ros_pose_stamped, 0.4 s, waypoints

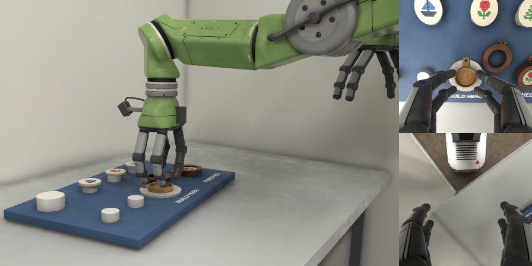R 388 -18 210, 0 0 -100, 0 100 0, 126, tips 18 -74 147, 18 74 147, -18 74 147, -18 -74 147. L 458 420 52, 0 0 -100, 68 -73 0, 34, tips 18 26 147, 18 -25 147, -18 -25 147, -18 25 147. Base. Camera -307 670 272, 91 -39 -17, -39 -92 3
right_pose: {position: {x: 0.3883, y: -0.0181, z: 0.2102}, orientation: {x: 0.000, y: -1.000, z: 0.001, w: 0.001}}
right_gripper: {position: 0.1261}
right_thumb: {thumb_x: 0.0184, thumb_y: -0.0738, thumb_z: 0.1467}
right_index: {index_x: 0.0184, index_y: 0.0736, index_z: 0.1467}
right_middle: {middle_x: -0.0184, middle_y: 0.0736, middle_z: 0.1467}
right_ring: {ring_x: -0.0184, ring_y: -0.0736, ring_z: 0.1467}
left_pose: {position: {x: 0.4581, y: 0.4196, z: 0.0518}, orientation: {x: 0.930, y: 0.368, z: 0.001, w: 0.001}}
left_gripper: {position: 0.0344}
left_thumb: {thumb_x: 0.0184, thumb_y: 0.0257, thumb_z: 0.1469}
left_index: {index_x: 0.0184, index_y: -0.0247, index_z: 0.1467}
left_middle: {middle_x: -0.0184, middle_y: -0.0246, middle_z: 0.1470}
left_ring: {ring_x: -0.0184, ring_y: 0.0248, ring_z: 0.1467}
base: {forward: 0.0000, left: 0.0000, turn_left: 0.000}

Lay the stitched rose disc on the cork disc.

right_pose: {position: {x: 0.3884, y: -0.0181, z: 0.2101}, orientation: {x: 0.000, y: -1.000, z: 0.001, w: 0.000}}
left_pose: {position: {x: 0.4580, y: 0.4196, z: 0.0576}, orientation: {x: 0.930, y: 0.368, z: 0.000, w: 0.001}}
left_gripper: {position: 0.0419}
left_thumb: {thumb_x: 0.0185, thumb_y: 0.0284, thumb_z: 0.1465}
left_index: {index_x: 0.0184, index_y: -0.0290, index_z: 0.1465}
left_middle: {middle_x: -0.0184, middle_y: -0.0291, middle_z: 0.1467}
left_ring: {ring_x: -0.0184, ring_y: 0.0288, ring_z: 0.1465}
